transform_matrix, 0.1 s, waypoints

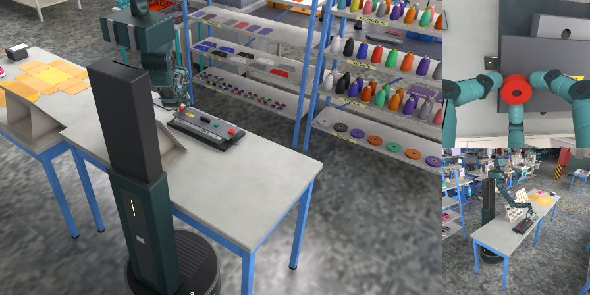R 500 257 78, -6 -11 -99, -50 -86 12, 36, tips 0 -26 152, 23 13 152, -23 13 152. Base. Camera -881 -896 1204, 66 42 -62, 53 -85 -1
matrix: 0.866 -0.497 -0.058 0.500 -0.500 -0.859 -0.110 0.257 0.005 0.125 -0.992 0.078; gripper: 0.036; thumb: 0.000 -0.026 0.152; index: 0.023 0.013 0.152; middle: -0.023 0.013 0.152
base: 0.000 0.000 0.000

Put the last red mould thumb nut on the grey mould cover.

matrix: 0.989 0.150 0.015 0.500 0.151 -0.981 -0.124 0.257 -0.004 0.125 -0.992 0.080; gripper: 0.044; thumb: 0.000 -0.030 0.152; index: 0.026 0.015 0.152; middle: -0.026 0.015 0.152
